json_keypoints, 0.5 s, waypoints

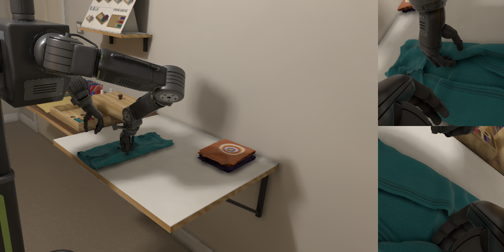R 387 -45 802, -6 -16 -99, 31 93 -17, 24, tips 13 21 105, 18 58 105, 3 57 105, -11 58 102, -23 60 91. L 306 86 874, -20 11 -97, -84 49 23, 24, tips 13 -21 104, 17 -57 105, 3 -57 105, -10 -58 102, -23 -60 92. Base. Camera -318 -1037 1385, 69 63 -35, 69 -72 7
{"right": {"points": [393.3, -25.5, 920.7, 379.8, -65.6, 806.2, 393.4, -24.5, 798.7], "thumb": [12.5, 21.0, 104.8], "index": [17.6, 57.9, 105.5], "middle": [3.4, 57.2, 105.5], "ring": [-10.6, 57.6, 102.4], "little": [-23.2, 59.6, 91.5]}, "left": {"points": [329.5, 72.2, 991.1, 287.2, 96.5, 879.2, 324.2, 74.9, 869.2], "thumb": [12.7, -20.8, 104.3], "index": [17.5, -57.4, 105.4], "middle": [3.4, -57.3, 105.2], "ring": [-10.4, -57.9, 102.3], "little": [-22.9, -59.5, 91.9]}, "base": [0.0, 0.0, 0.000]}

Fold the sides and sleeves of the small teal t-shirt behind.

{"right": {"points": [393.0, -25.8, 917.9, 381.3, -60.6, 802.5, 391.3, -30.5, 797.0], "thumb": [12.5, 27.0, 104.8], "index": [17.6, 51.9, 105.5], "middle": [3.4, 51.2, 105.5], "ring": [-10.5, 52.6, 102.2], "little": [-23.2, 54.6, 91.5]}, "left": {"points": [329.5, 72.1, 991.3, 287.0, 96.7, 879.6, 324.3, 74.9, 869.4], "thumb": [12.8, -20.2, 104.5], "middle": [3.4, -57.6, 105.5], "ring": [-11.0, -57.3, 102.4], "little": [-22.8, -59.5, 91.9]}, "base": [0.2, 0.0, 0.000]}
